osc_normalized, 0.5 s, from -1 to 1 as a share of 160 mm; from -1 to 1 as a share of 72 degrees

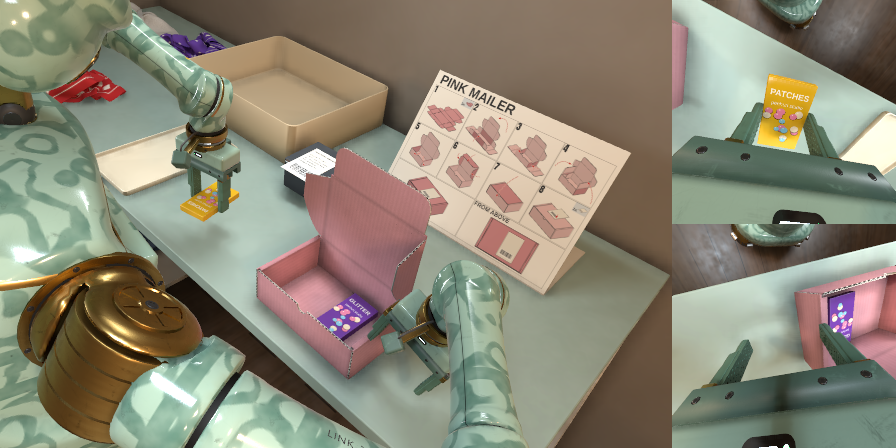R 465 -236 64, -4 34 -94, -13 93 34, 94. L 402 220 99, 0 1 -100, -33 95 1, 56. Base. Camera 9 -545 733, 54 57 -62, 78 -62 10

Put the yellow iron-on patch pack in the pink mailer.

[0.000, 0.000, 0.000, 0.000, 0.000, 0.000, -0.70, 0.149, -0.707, 0.043, -0.003, 0.000, -0.067, 0.09, 0.000, 0.000, 0.000]
